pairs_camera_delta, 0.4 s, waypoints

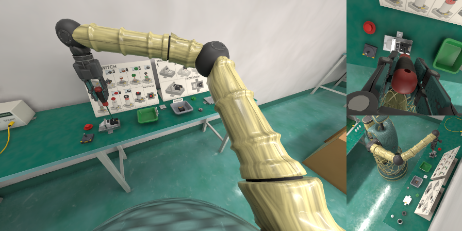R -340 -98 543, 0 76 65, 96 -19 23, 31. Head -6 41. Camera 497, 0 -75 -66

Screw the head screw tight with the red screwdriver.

position x=+0 y=+3 z=+6 rotation rx=+0.1 ry=+38.0 rz=+32.1 grip=-31 | head pan=+0.2 tilt=+0.0
